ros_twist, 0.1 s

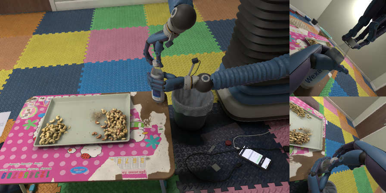R 696 255 514, 1 -1 -100, 80 -60 1, 27, tips 16 21 145, 24 62 142, 5 64 142, -9 36 58. L 714 212 429, 72 -69 2, -69 -72 -2, 21, tips 19 -20 148, 23 -62 139, 5 -51 139, -10 -58 138. Camera 784 1079 1077, -3 -74 -67, -100 8 -5

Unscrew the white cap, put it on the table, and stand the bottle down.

right_twist: {linear: {x: -0.006, y: -0.003, z: 0.000}, angular: {x: -0.03, y: 0.02, z: 0.22}}
right_gripper: {position: 0.012}
right_thumb: {thumb_x: 0.000, thumb_y: 0.000, thumb_z: 0.000}
right_index: {index_x: 0.000, index_y: 0.000, index_z: 0.000}
right_middle: {middle_x: 0.000, middle_y: 0.000, middle_z: 0.000}
right_ring: {ring_x: 0.000, ring_y: 0.000, ring_z: 0.000}
left_twist: {linear: {x: 0.000, y: 0.000, z: 0.000}, angular: {x: 0.00, y: 0.00, z: 0.00}}
left_gripper: {position: 0.006}
left_thumb: {thumb_x: 0.000, thumb_y: 0.000, thumb_z: 0.000}
left_index: {index_x: 0.000, index_y: 0.000, index_z: 0.000}
left_middle: {middle_x: 0.000, middle_y: 0.000, middle_z: 0.000}
left_ring: {ring_x: 0.000, ring_y: 0.000, ring_z: 0.000}
